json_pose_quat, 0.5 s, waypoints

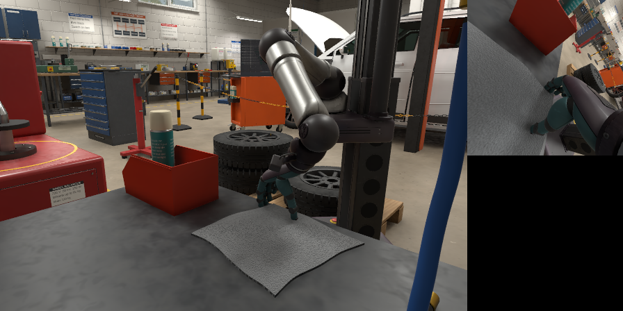R 304 448 14, -10 -9 -99, 64 -77 1, 88, tips 16 -5 124, 21 97 125, 4 97 125, -13 98 122, -27 96 107. Camera 430 1182 346, -3 -97 -26, -100 3 0
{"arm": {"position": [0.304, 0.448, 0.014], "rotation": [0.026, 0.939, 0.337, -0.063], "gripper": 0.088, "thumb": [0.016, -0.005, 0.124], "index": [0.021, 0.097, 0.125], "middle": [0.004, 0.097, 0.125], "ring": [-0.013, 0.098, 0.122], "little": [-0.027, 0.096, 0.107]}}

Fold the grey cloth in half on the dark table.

{"arm": {"position": [0.307, 0.455, 0.042], "rotation": [0.032, 0.932, 0.357, -0.059], "gripper": 0.067, "thumb": [0.015, 0.009, 0.125], "index": [0.021, 0.086, 0.125], "middle": [0.004, 0.085, 0.125], "ring": [-0.013, 0.087, 0.122], "little": [-0.027, 0.084, 0.110]}}
